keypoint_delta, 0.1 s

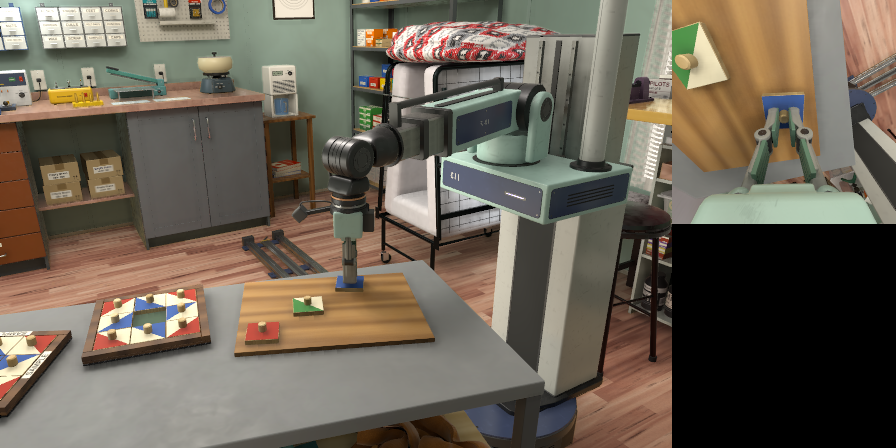R 16 439 922, 0 100 0, 9 0 100, 12. Base. Camera 475, -1 34 94, 100 3 0

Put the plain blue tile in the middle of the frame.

R499491500502500511500500488 B500500500
